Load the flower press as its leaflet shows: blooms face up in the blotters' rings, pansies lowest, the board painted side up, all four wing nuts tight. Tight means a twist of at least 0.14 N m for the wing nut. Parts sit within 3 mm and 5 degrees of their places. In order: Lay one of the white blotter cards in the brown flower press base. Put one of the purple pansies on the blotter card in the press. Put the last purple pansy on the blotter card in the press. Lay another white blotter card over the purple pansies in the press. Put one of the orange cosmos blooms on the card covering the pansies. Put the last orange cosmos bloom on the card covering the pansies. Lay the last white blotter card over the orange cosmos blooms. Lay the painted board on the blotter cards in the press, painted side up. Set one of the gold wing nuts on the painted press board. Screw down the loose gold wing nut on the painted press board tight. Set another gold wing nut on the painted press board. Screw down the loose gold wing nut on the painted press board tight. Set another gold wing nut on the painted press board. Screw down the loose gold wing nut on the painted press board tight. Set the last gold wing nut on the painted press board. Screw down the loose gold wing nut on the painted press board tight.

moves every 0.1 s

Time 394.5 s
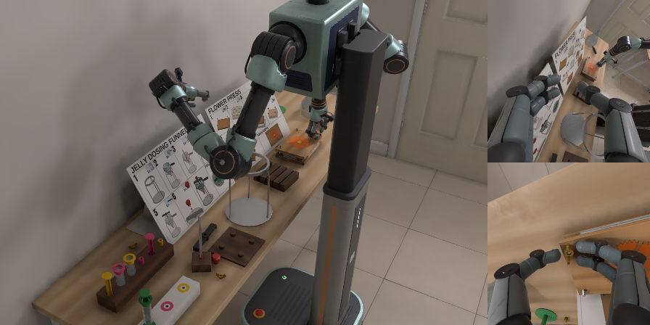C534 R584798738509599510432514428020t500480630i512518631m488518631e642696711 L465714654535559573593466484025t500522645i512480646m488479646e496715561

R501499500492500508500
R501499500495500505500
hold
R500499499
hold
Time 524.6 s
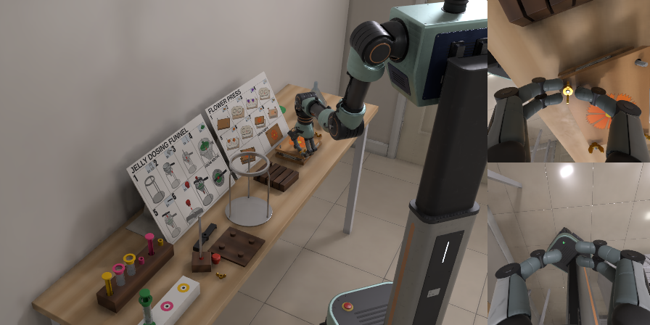C534 R727784705498600501585502447019t500482629i512517630m488518631e765700639 L564799704500600500434500576017t500518629i512483631m488483631e587723630

L499499498500443500500
L499499498500442500500t500507500
L499499498500443500500
L500499499500442500500t500501500
L500500499500442500500
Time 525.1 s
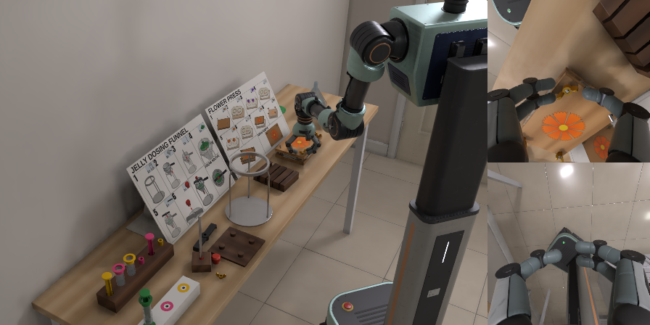C534 R727784705498600501585502447019t500482629i512517630m488518631e765700639 L564799703500600500402500480036t500527629i512474631m488474631e587723629

L500500499500443500500
L500499499500443500500
L500499498500442500500
L500499498500442500500
L500499498500442500500
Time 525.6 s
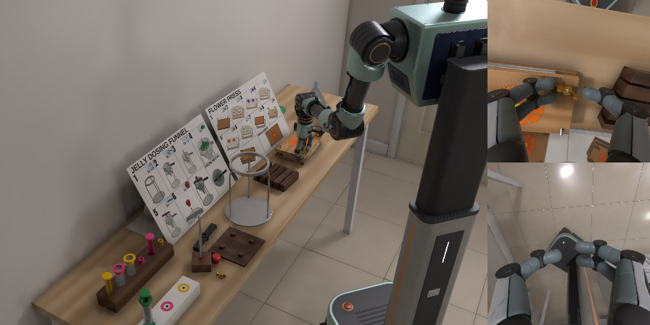C534 R727784705498600501585502447019t500482629i512517630m488518631e765700639 L564799703500600500468500405036t500527630i512474631m488474631e587723629

L500499499500441500500
L500500499500443500500
L500500500500442500500
L500499500500443501500
L500499499500443501500
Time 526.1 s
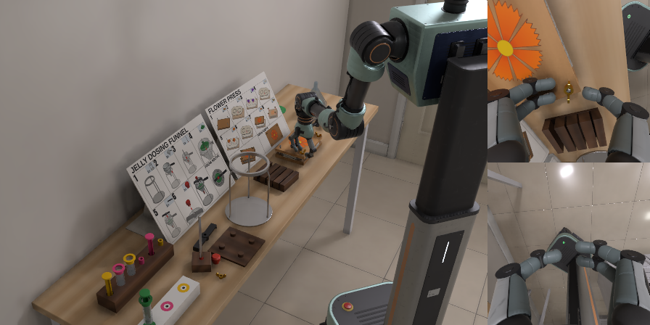C534 R727784705498600501585502447019t500482629i512517630m488518631e765700639 L564799703500600499566500424036t500527630i512474631m488474631e588723630

L500499499501442500500
L500499499501442500500
L500499499500443500500
L500499499500441500500
L499499500500443500500
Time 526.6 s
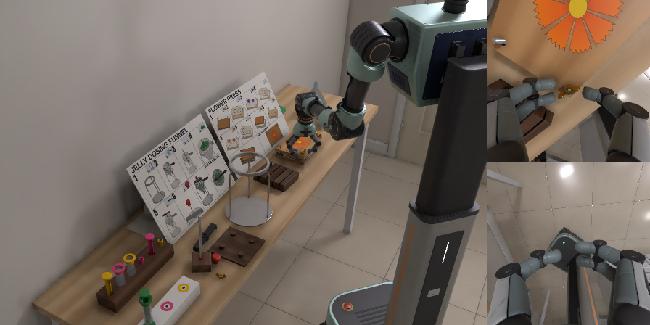C534 R727784705498600501585502447019t500482629i512517630m488518631e765700639 L564799703500600500598500520036t500527630i512474631m488474631e588723629

L499500500500444500500
L499500500500442500500t500496500i500504500m500504500
L500499499500442500500t500496499i500503499m500502500
L500499499500442500500t500496500i500504500m500503500
L499499499500443500500t500490500i500505500m500505500
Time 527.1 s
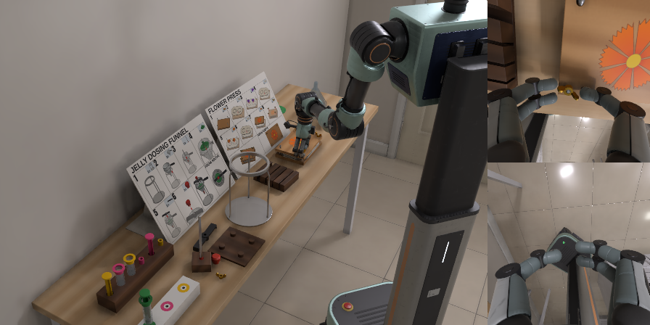C534 R727784705498600501585502447019t500482629i512517630m488518631e765700639 L564799703500600500532500595028t500523629i512478631m488477631e587723630

L499499499500445500500t500497500i500505500
L499499499500465500500t500498500i500505500m500505500
L500500499500486500500t500499500i500506500m500505500
Li500505500m500505500
Lt500497500i500500499m500505500
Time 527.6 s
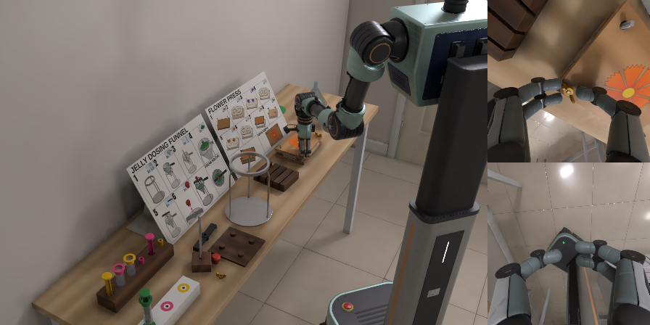C534 R727784705498600501585502447019t500482629i512517630m488518631e765700639 L564799703500600500491500600016t500518630i512484631m488485631e587723630

Lt500496500m500505500
Lm500505500
Lt500496500m500505500
Lt500496500m500505500
Lt500496499m500505500
Lt500501499m500501500
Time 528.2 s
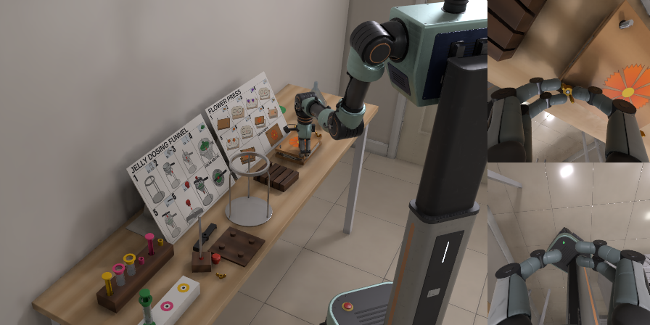C534 R727784705498600501585502447019t500482629i512517630m488518631e765700639 L564799704500600500491500600009t500513630i512482631m488491631e587723630

Lt500498497i500504498m500503497
Lt500494495i500507497m500505495
Lt500491495i500508497m500507496
L499498499500504500500
L499498499500523500500
L499499498500544500500t500492496i500506498m500506498
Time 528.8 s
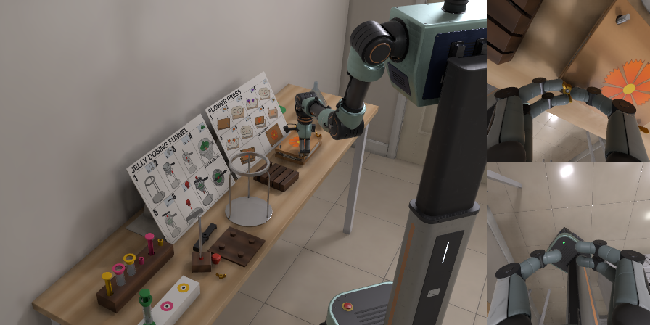C534 R727785705498600501585502447019t500482629i512517630m488518631e765700639 L564799704500600500504500600004t500511628i512485629m488494629e587723630

L499499498501556500500
L500500498501559500500i500506497
L499500498500557500500t500491495i500507497m500507497
L499500499500557500500
L499500499500557500500
